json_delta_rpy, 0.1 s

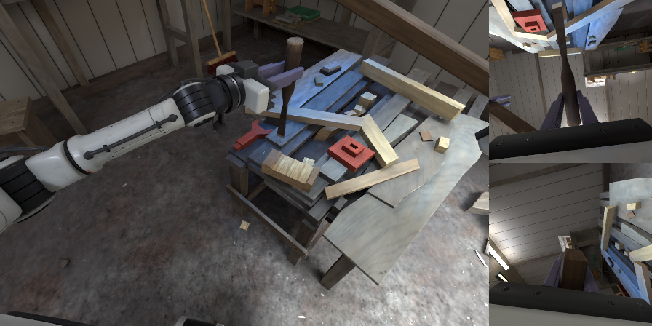R 630 -412 813, 96 -26 -1, 9 36 -93, 30. L 671 -3 778, 78 -62 -10, 62 78 -1, 32. Base. Head 10 49. Camera 147 13 1046, 64 11 -76, 17 -99 0

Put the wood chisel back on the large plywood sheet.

{"right": {"grip": 0.01}, "left": {"position": {"x": -9.0, "y": 19.2, "z": 10.0}, "rotation": {"roll": -0.3, "pitch": 0.0, "yaw": 0.3}, "grip": 0.17}}
